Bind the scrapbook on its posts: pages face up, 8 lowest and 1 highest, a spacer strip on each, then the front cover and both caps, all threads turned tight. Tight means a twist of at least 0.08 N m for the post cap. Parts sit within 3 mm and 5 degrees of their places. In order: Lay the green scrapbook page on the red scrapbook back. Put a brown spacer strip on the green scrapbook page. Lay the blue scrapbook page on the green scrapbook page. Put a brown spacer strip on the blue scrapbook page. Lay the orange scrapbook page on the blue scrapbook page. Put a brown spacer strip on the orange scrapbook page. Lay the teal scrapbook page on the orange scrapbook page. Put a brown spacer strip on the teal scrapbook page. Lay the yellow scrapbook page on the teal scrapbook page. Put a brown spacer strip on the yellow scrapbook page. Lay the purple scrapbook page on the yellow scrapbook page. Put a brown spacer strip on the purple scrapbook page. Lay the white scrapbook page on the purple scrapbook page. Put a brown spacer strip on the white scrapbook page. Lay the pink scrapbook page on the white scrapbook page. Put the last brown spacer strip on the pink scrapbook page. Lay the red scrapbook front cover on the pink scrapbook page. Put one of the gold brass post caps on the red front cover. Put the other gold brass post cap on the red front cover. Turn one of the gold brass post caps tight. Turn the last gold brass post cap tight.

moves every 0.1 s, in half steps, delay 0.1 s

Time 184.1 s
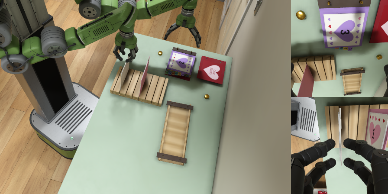C559 R491751454496600501596504473012t519486646i518514646m482514646r482486646e421710434 L561762492498596472594492468126t519586639i518414639m482415640r482586640e490730506

hold
hold
hold
hold
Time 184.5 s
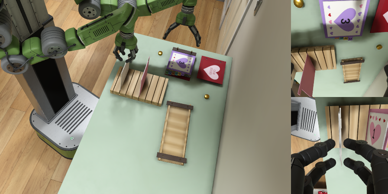C559 R491751453496600501596504473012t519486646i518514646m482514646r482486646e421710434 L560760490496593465594492468126t519586639i518414639m482415640r482586639e490727507

hold
R498512499
R500526500 L496498499
R498540499
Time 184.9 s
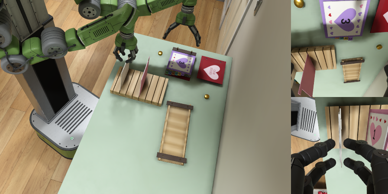C559 R491753454496600501596504473012t519486646i518514646m482514646r482486646e421711434 L560760491496593464594492468126t519586639i518414639m482415640r482586639e490727508

R496548500
R496546500500500500500
R496538500
R496526500
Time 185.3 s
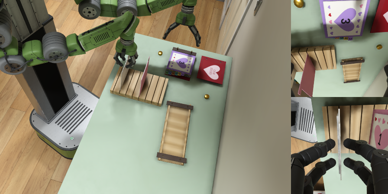C559 R491763454495600501596505473012t519486646i518514646m482514646r482486646e421718434 L560760490496593464594492468126t519586639i518414639m482415640r482586639e490727508

R496514500
R496506499
R496500499
hold
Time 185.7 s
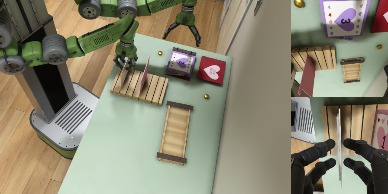C559 R491766454495600501596505473012t519486646i518514646m482514646r482486646e420720434 L560760490496593464594492468126t519586639i518414639m482415640r482586639e490727508

Rt500502500i500498500m500498500r500502500
Rt500504500i500495500m500495500r500505500
hold
Rt500504500i500495500m500495500r500505500
Rt500504500i500495500m500495500r500505500
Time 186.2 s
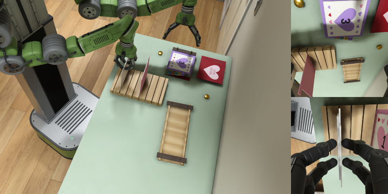C559 R491766454495600501596505473005t519490646i518511647m482511647r482489647e420720434 L560760490496593464594492468126t519586639i518414639m482415640r482586639e490727508

Rt500502500i500495500m500495500r500505500
Rt500504498i500492496m500492496r500508496
Rt500514493i500479488m500479488r500521488
Rt500522487i500468479m500468479r500532479
Rt500524486i500467478m500467478r500534477
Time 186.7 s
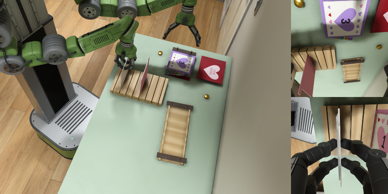C559 R491766454495600501596505473000t519492646i518507646m482507646r482492646e420720434 L560760490496593464594492468126t519586639i518414639m482415640r482586639e490727508

Rt500523486
Rr500533478
hold
Rt500522487
hold
L497500497
R498490499 L500508487500508500500
R500478500 L504516478500516500500e516500491
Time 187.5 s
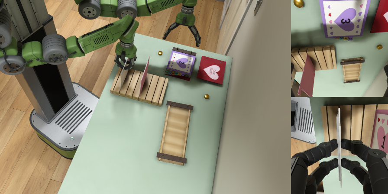C559 R491766454495600501596505473000t519493645i518507646m482507646r482493646e420720434 L560761490495593465594492467126t519586639i518414639m482415640r482586639e490727507

R503458503500504500500e506490502 L505516481500514500500e512496490
R510442508499510502500e511494504 L502510488500508500500e508496495
R535438526500532506500 L498502493
R560442544500554511500
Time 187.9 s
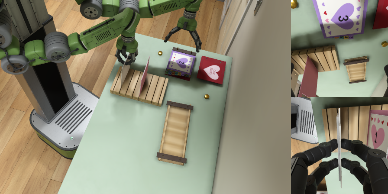C559 R493756455495600502594505466000t519493645i518507646m482507646r482493646e423718435 L562764486492593465591493459126t519586639i518414639m482415640r482586639e492727506

R574452549501570509500
R579466546504578506500e581438522
R578480538510582502500e573468510 Le502498501
R576492526515582499500
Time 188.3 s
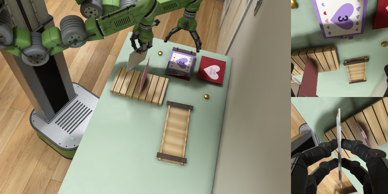C559 R510747466490599508563512424000t519493645i518507646m482507646r482493646e440701441 L562764486492593465591492459126t519586639i518414639m482415640r482586639e492727506

R571504516521580495500
R567514508526578493500
R565524497535574492500 L496498500
R562530489542570490500 L497498501
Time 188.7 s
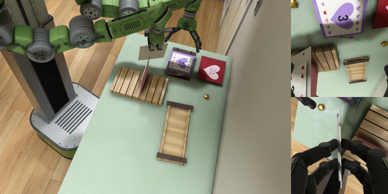C559 R526749470501596527511527404000t519493645i518507646m482507646r482493646e449699439 L562764486492593465591492459126t519586639i518414639m482415640r482586639e492726506

R556534480550564491500
R552534475557556491500
R549536467563540485500
R542536462567524476500
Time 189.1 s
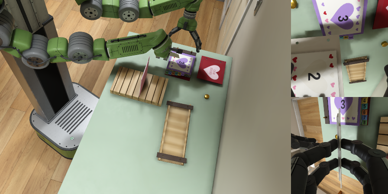C559 R539756467523579556474561425000t519493645i518507646m482507646r482493646e448710429 L562764486492593465591492459126t519586639i518414639m482415640r482586639e492726506

R537532458563510468500
R532526459554500463500
R523516468537500469500
R510510480522502482500
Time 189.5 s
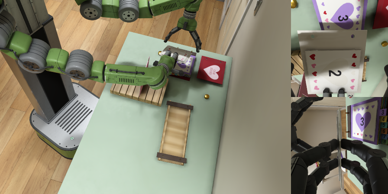C559 R548761460539542582487590459000t519493645i518507646m482507646r482493646e446723417 L562764486492593465591492459126t519586639i518414639m482415640r482586639e492726506

R501504492510500491500
hold
hold
hold
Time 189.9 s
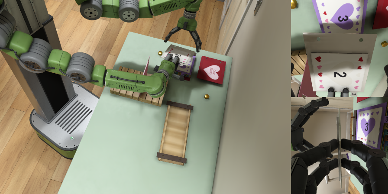C559 R549761459541535584492594465000t519493645i518507646m482507646r482493646e447724415 L562764487492593465591492459126t519586639i518414639m482415640r482586639e492726506

L496508494503500499500
L497520490505500498500
L496530488
L494532487t500498502i500503502m500503502r500498502e495514492
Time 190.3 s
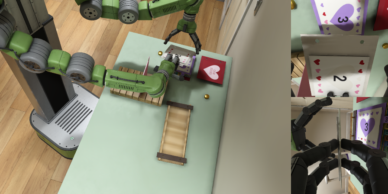C559 R549761459541535584492593465000t519493645i518507646m482507646r482493646e447724415 L562767485493594467591493459126t519586639i518414639m482415640r482586639e492728505

L493524491t500492505i500509505m500509505r500492505e496508494
L496514494t500488507i500512507m500513507r500488507e500508496
R494498500 Lt500489505i500512505m500512505r500487505e501506496
L496498499t500492503i500510503m500509503r500489503
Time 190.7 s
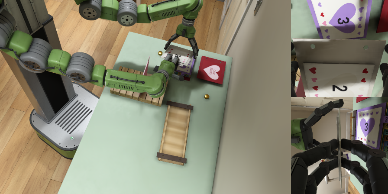C559 R549762459542535584492593465000t519493645i518507646m482507646r482493646e447724415 L561773483493594467591493459126t519577645i518423644m482424645r482578644e490731504

Lt500501499i500499500m500499500r500502500
Lt500503499i500503502m500504502r500497502
R496498500t500517491i500474485m500475485r500525485 Lt500498500i500510504m500511504r500490504
R497498501t500506497i500491496m500491496r500509496 L497498501t500495502i500514505m500514505r500486505
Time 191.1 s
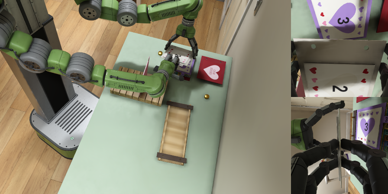C559 R549761459542535584492593465000t519493645i518507646m482507646r482493646e447724415 L561772483493594467591493459126t519577645i518425646m482425645r482576645e490731504

R497498503t500499500i500501500m500501500r500499500 L499498502m500513504
R498498506t500499500i500501500m500501500r500499500 L499500504t500495502r500486505
Rt500499500i500501500m500501500r500499500 L500500506i500510503
R491494490t500498500i500502500m500501500r500499500 L501500509
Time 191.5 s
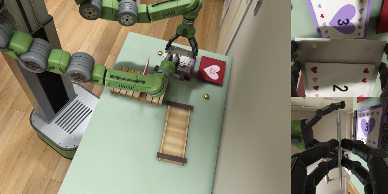C559 R549762459542535584492593465003t519490646i518509646m482510646r482490646e447724415 L562773484493594467591493459126t519576645i518427647m482427646r482576645e490731504

R483488472498500499500t500497499i500502499m500502499r500498499 L504504512503500499500
R472482455495494496500 L508516518509498499500m500511503
R466480447488484491500t500499500i500502500m500502500r500498500 L512530526518492498500
R466482453471470487500t500499501i500502501m500502501r500497501 L519556535534484495500
